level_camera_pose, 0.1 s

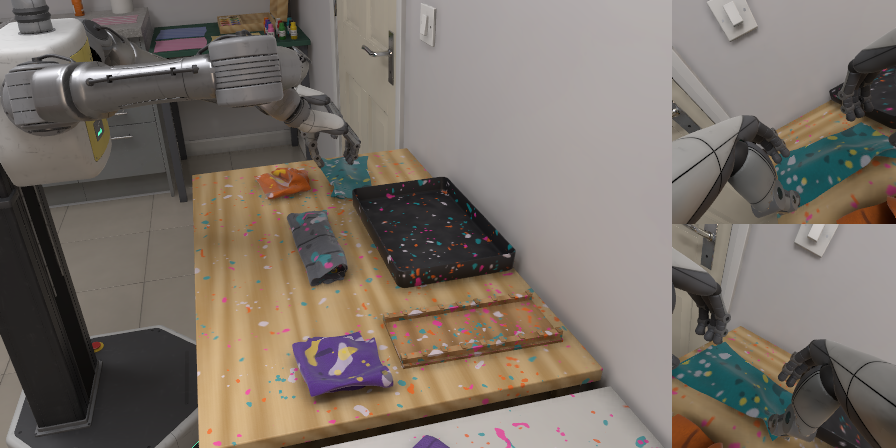R -27 538 1263, 10 98 19, 97 -15 22, 49, tips 13 18 134, 25 84 135, 7 84 135, -11 84 131. L -59 537 1408, 17 98 -14, -97 14 -22, 50, tips 13 -18 134, 25 -84 135, 7 -83 135, -11 -84 131. Base. Camera 1427, -2 49 87, 100 4 0
R493634566510598519597485522049t500500500i500500500m500500500r500500500 L485634602517598486403514478050t500500500i500500500m500500500r500500500 B500500500

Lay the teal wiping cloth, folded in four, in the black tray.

R493634565511598519597485522050t500499500r500499500 L486634602517598486403514479051m500499500
